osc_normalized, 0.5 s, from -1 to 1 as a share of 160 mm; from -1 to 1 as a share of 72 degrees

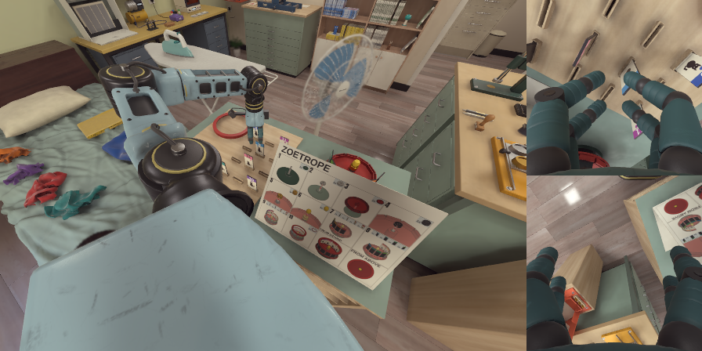R 418 -215 356, 0 0 -100, 0 100 0, 112, tips 19 -66 131, 19 66 131, -19 66 131, -19 -66 131. L 343 534 144, 0 0 -100, 50 86 0, 18, tips 18 17 131, 19 -17 131, -19 -17 131, -19 17 131. Base. Head 59 54. Camera 91 64 624, 30 50 -81, 85 -52 0

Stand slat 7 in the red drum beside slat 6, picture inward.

[0.000, 0.000, 0.000, 0.000, 0.000, 0.000, -1.00, 0.000, 0.000, 0.000, 0.000, 0.000, 0.000, 0.000, 0.000, 0.000, 0.000, 0.000, 0.000, -0.583, 0.040, -0.072, -0.001, -0.003, -0.274, 0.67, 0.000, 0.000, 0.000, 0.000, 0.000, 0.000, 0.000, 0.000, 0.000, 0.000, 0.000, 0.000, 0.000, 0.000, 0.000, 0.000, 0.000]
